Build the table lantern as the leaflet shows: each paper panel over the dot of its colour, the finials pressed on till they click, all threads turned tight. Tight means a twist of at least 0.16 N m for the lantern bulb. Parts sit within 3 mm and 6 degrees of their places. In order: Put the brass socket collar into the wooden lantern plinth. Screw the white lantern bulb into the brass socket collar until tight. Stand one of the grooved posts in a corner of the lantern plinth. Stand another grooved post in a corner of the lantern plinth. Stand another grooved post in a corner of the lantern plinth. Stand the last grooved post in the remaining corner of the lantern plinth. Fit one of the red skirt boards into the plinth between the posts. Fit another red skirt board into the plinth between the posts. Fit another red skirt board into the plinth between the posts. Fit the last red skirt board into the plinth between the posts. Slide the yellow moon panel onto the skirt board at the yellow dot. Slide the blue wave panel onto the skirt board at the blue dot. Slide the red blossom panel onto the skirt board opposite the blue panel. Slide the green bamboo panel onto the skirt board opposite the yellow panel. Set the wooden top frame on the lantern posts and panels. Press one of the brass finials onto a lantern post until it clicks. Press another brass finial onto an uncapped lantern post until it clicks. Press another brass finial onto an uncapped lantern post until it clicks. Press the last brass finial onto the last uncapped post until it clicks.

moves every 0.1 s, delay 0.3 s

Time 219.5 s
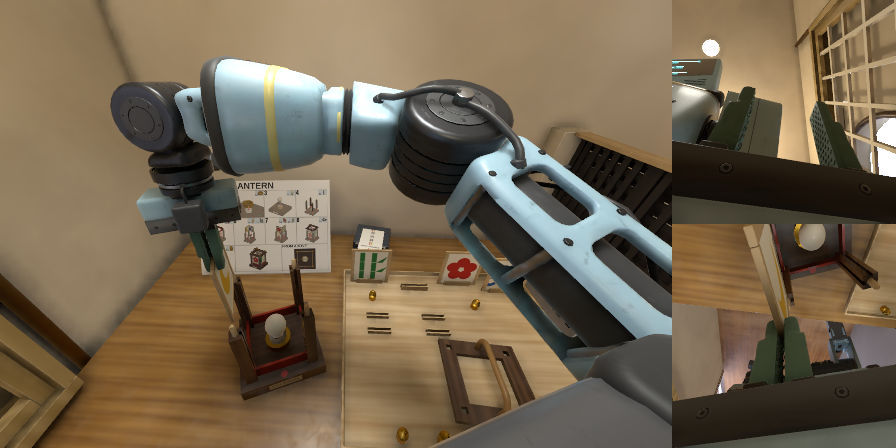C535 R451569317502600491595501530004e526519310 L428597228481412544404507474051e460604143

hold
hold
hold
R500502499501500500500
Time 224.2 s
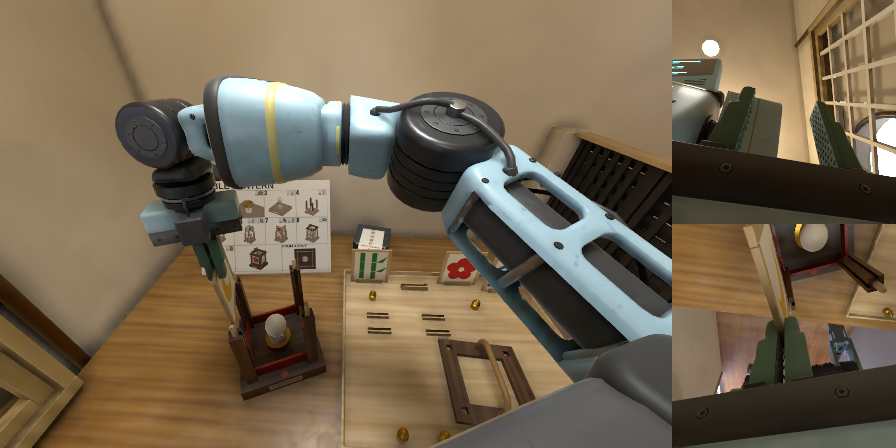C535 R451572316502600491595500530004e526522311 L428597228481412544404507474051e460604143

R500505500
R500504499
R500504499
R500505500
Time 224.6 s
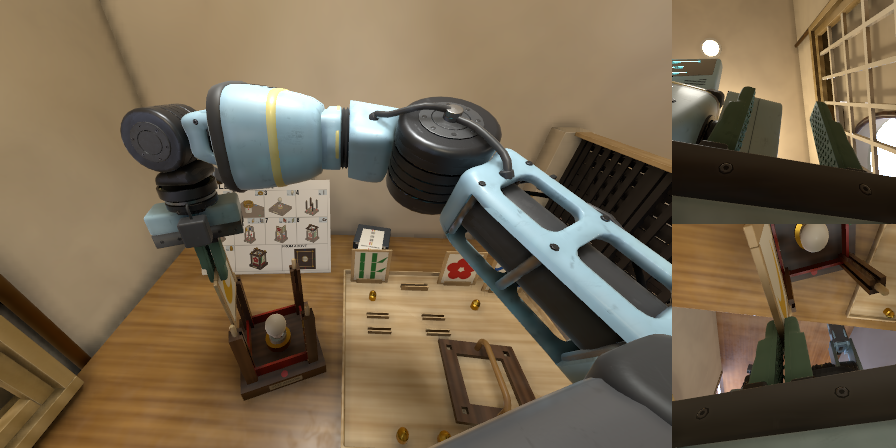C535 R451574317502599490595501530004e525523311 L428597228481412544404507474051e460604143

R500504500
R500500500
hold
hold
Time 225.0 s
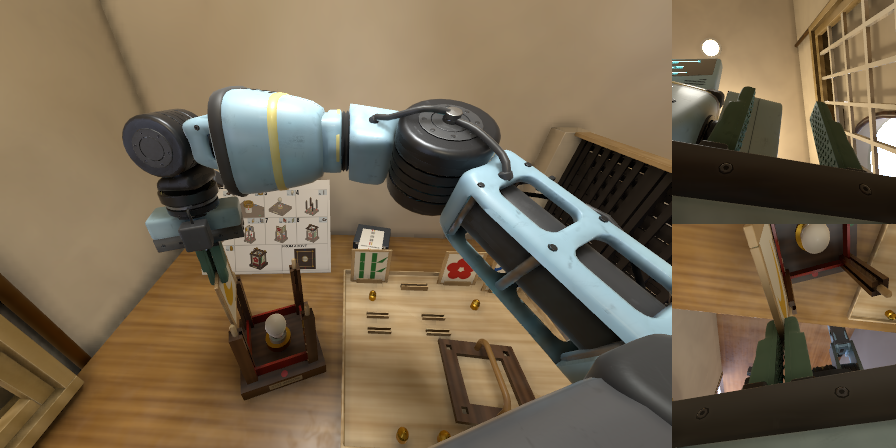C535 R451576317502600491595501530004e526523312 L428597228481412544404507474051e460604143

R500500499
hold
hold
R500494500
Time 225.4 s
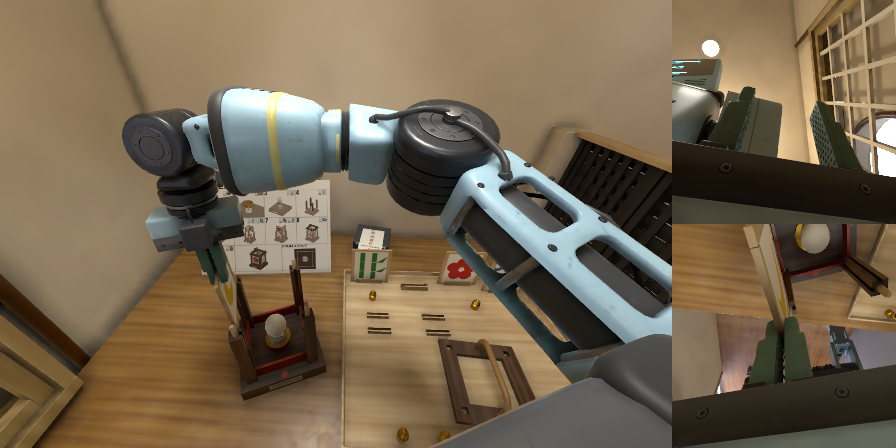C535 R451575316502600490595501530004e526523312 L428597228481412544404507474051e460604143

R500490500
R500492500
hold
hold
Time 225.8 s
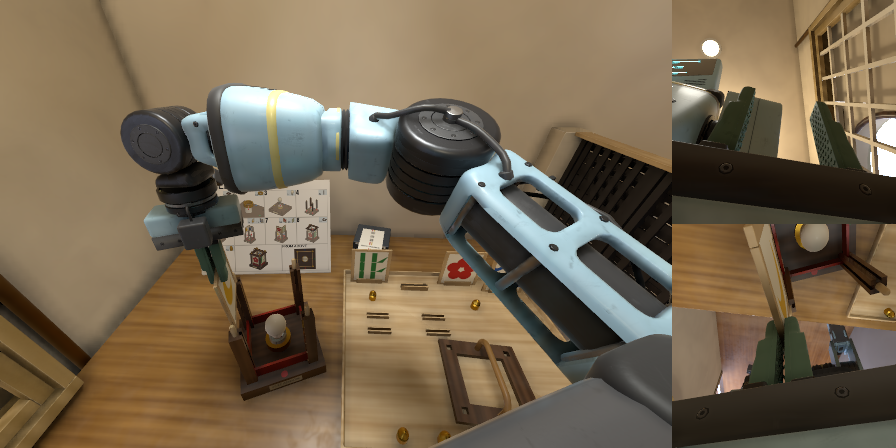C535 R451574316502599490595501530004e526523312 L428597228481412544404507474051e460604143

hold
R500501501
R500503501501499500500
R500505500
R501505500
R501504500
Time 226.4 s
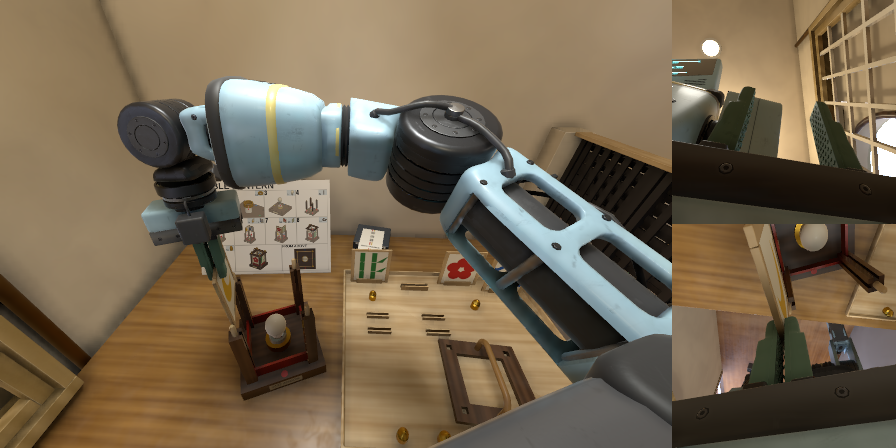C535 R451573317502599490595501531004e525522311 L428597228481412544404507474051e460604143

R500504499
R500505499
R500505500
R500500500
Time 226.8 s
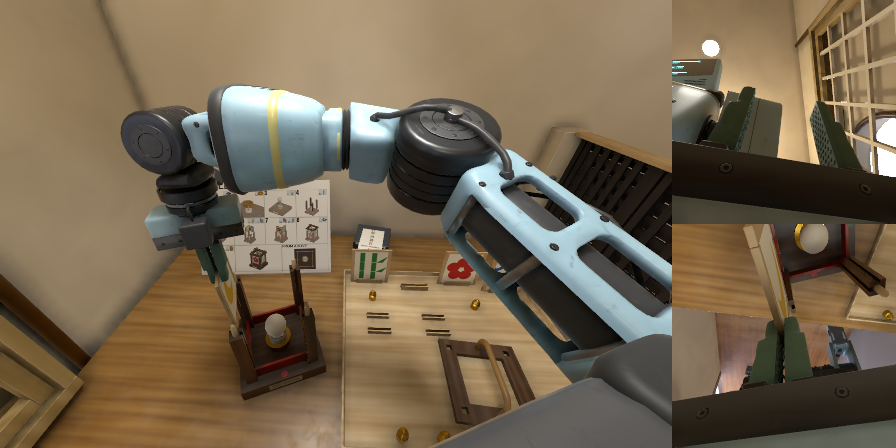C535 R451575316502600491595501531004e526523312 L428597228481412544404507474051e460604143

hold
hold
hold
hold
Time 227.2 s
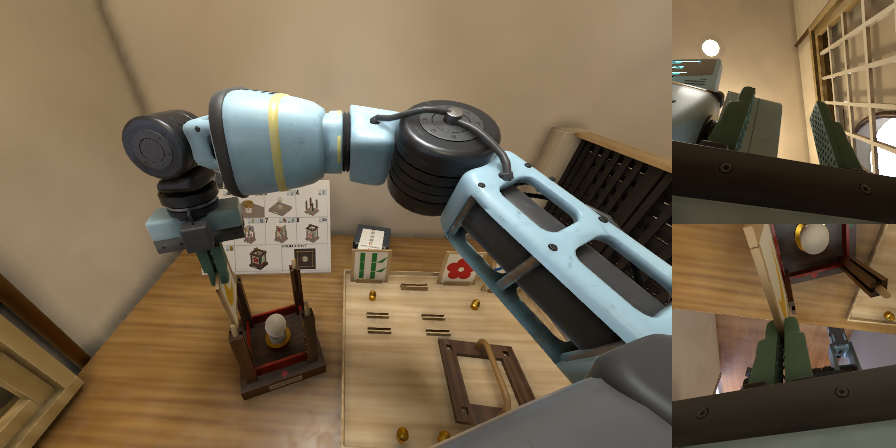C535 R451575316502600491595501531004e526524312 L428597228481412544404507474051e460604143

hold
R500499500
R500494500
R500489500
R500492500
hold
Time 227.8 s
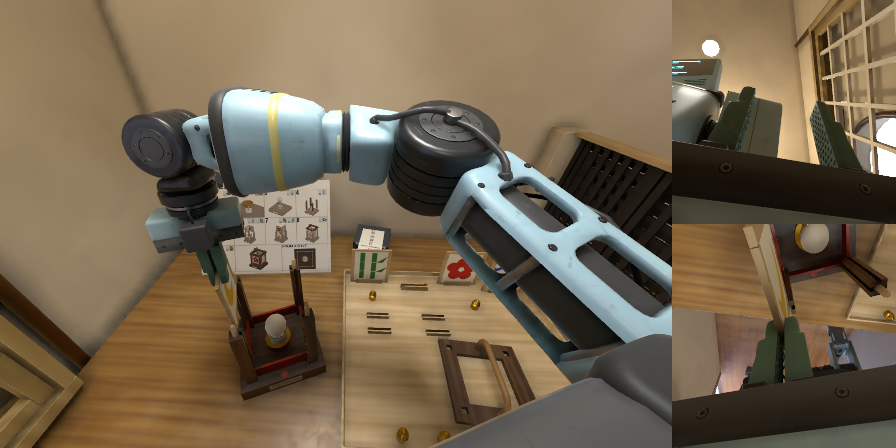C535 R451575316503600491595500531004e526524312 L428597228481412544404507474051e460604143

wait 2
R500501501
R499503501499501500500
R499505501
R500505500
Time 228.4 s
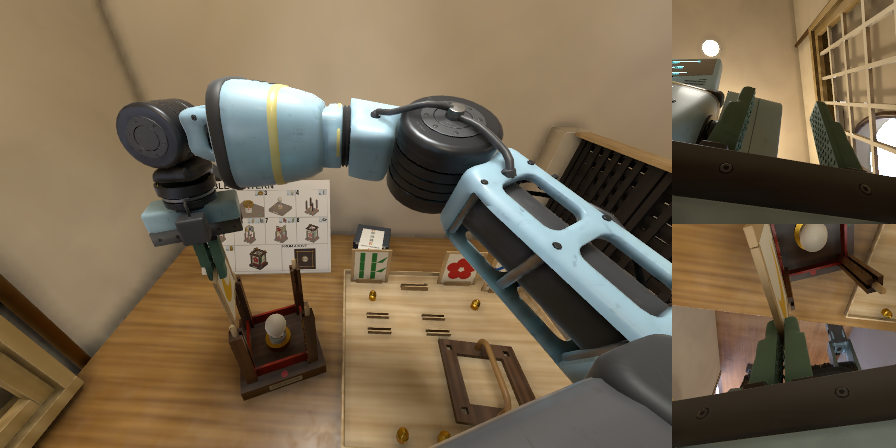C535 R451573316502600491595501531004e526522311 L428597228481412544404507474051e460604143

R500505499
R501505499
R500505500
R500504500
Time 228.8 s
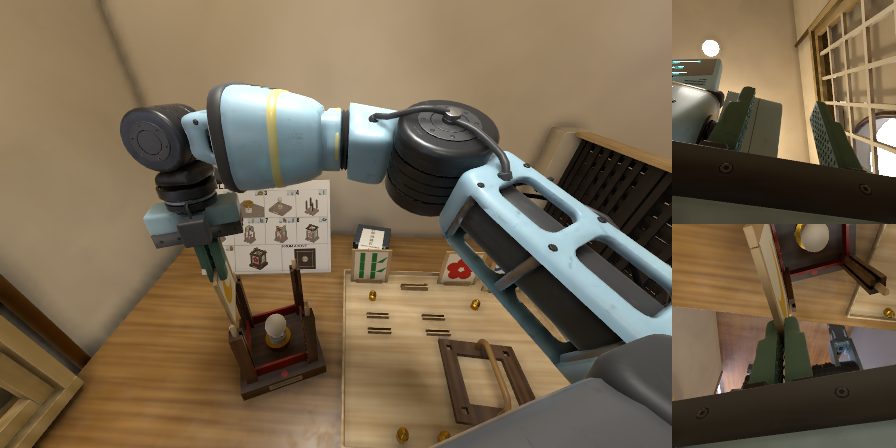C535 R451574316502599490595501530004e525524312 L428597228481412544404507474051e460604143

hold
hold
hold
R499507503498500499500
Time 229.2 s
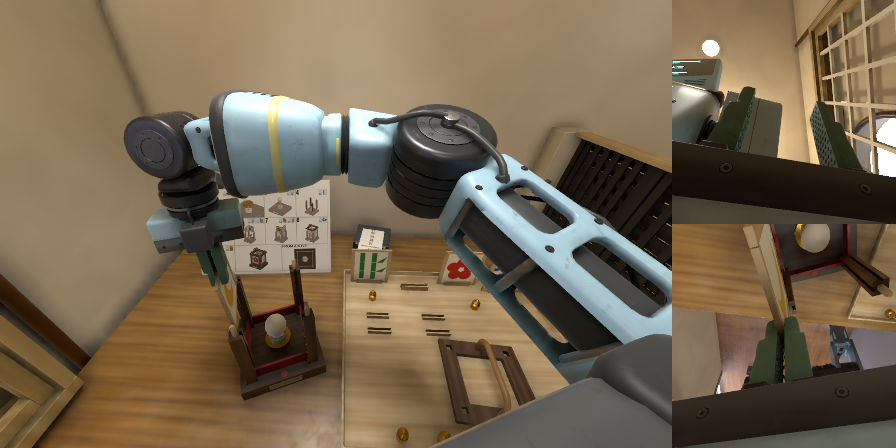C535 R451576316502599490595501530004e526525312 L428597228481412544404507474051e460604143

R498515505495500499500
R499524504496500499500
R500529502
R500535500e500515503
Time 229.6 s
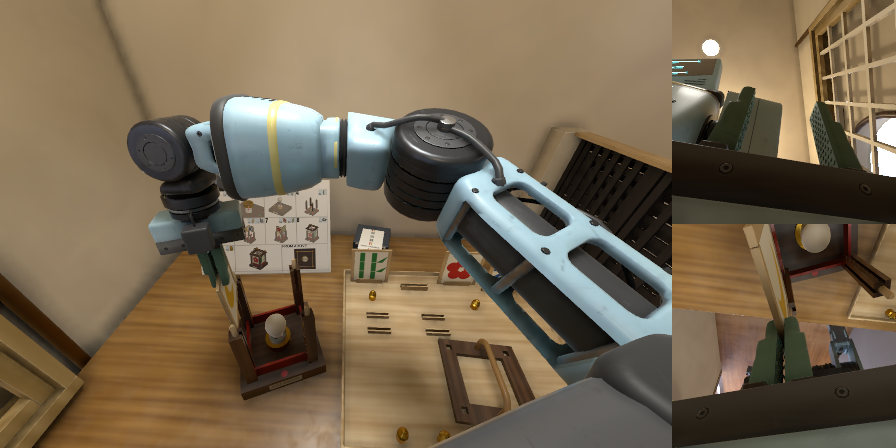C535 R451578317503599488595501530004e525526312 L428597228481412544404507474051e460604143

R500537499e500515503
R500535500
R500531500
R500521500
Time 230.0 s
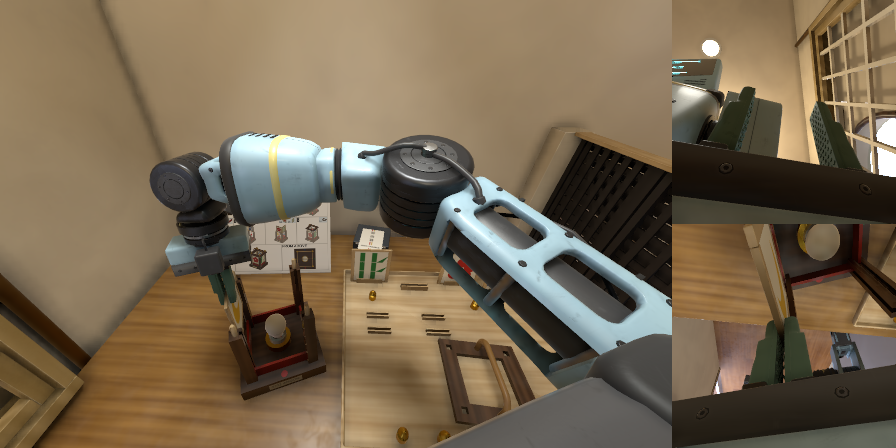C535 R450592318504599485595501530004e524533314 L428597228481412544404507474051e460604143

R500514500
R500511500
R500510500
hold
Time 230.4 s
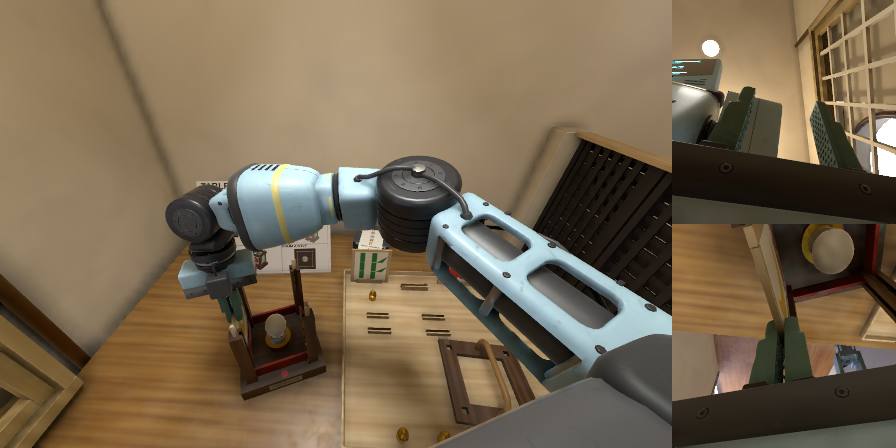C535 R451603318504599485595501530004e524539315 L428597228481412544404507474051e460604143

R500501500
hold
hold
R500501500500500500512
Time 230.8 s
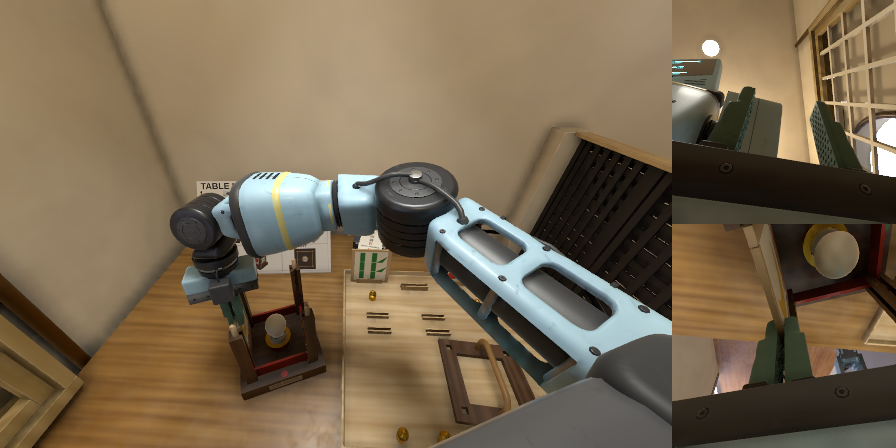C535 R451606318504599485595501530004e524541315 L428597228481412544404507474051e460604143

hold
hold
hold
hold
hold
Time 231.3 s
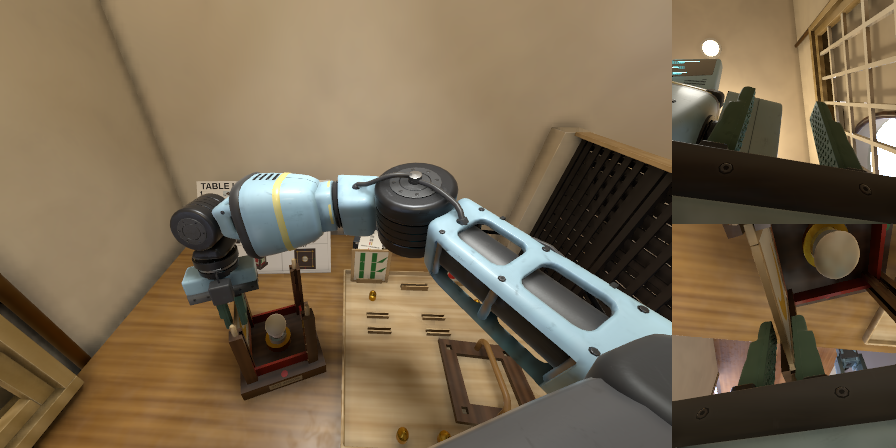C535 R451607318504599485595501530016e524542315 L428597228481412544404507474051e460604143

R500491500
R501482501
R509478504
R519481507500502500505e519485506
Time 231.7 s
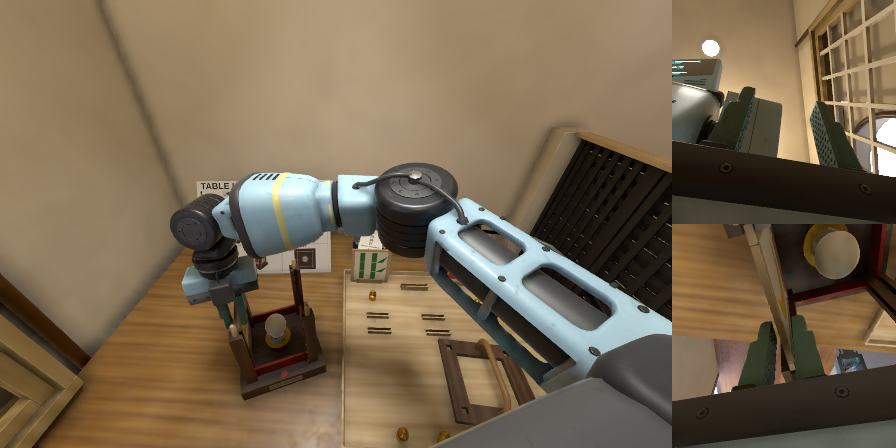C535 R451607318504599485595501530016e524542315 L428597228481412544404507474051e460604143

R527489509500508500500e528487509
R532496511500514500504e534492511
R539502514500517500500e542497512
R545503517500517500500e547497510
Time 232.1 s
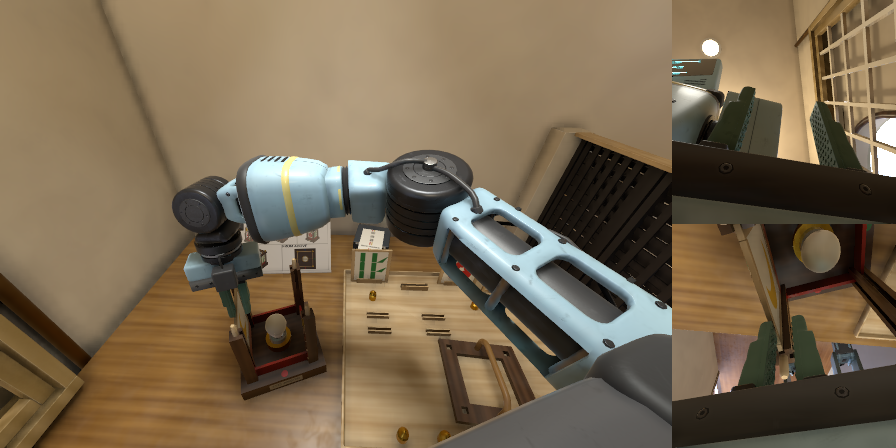C535 R455599319504599485596501529018e528537316 L428597228481412544404507474051e460604143

R548504518500516500500e550498507
R549505518499516500506e549499504
R549504517499517500500
R549503517500517499500
